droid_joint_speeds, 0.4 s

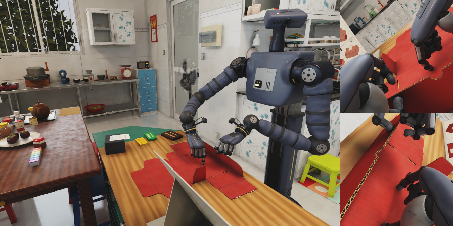R joints 47 26 -65 82 78 -59 -47, 507 -31 757, 1 -1 -100, 5 100 -1, 43, tips 15 8 125, 14 89 125, 6 44 73, -10 41 64, -22 39 58. L joints -4 12 -38 122 -31 -70 44, 445 75 803, 33 1 -94, -94 -4 -33, 12, tips 17 -26 106, 18 -63 103, 6 -44 71, -10 -40 63, -21 -39 56. Torso joints 679. Base. Camera 1054 768 1299, -42 -86 -29, -89 45 -3

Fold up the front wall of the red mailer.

[0.00, 0.00, 0.00, 0.00, 0.00, 0.00, 0.00, 0.47, 0.000, 0.000, 0.000, 0.000, 0.000, 0.000, 0.000, 0.000, 0.000, 0.000, 0.000, 0.000, 0.000, 0.000, 0.000, 0.11, 0.00, 0.03, -0.14, 0.13, 0.02, -0.03, 1.00, 0.002, -0.001, 0.001, -0.001, 0.002, 0.008, 0.000, 0.000, 0.002, 0.000, 0.000, 0.001, -0.001, -0.001, 0.001, 0.001, 0.000, 0.000, 0.000]
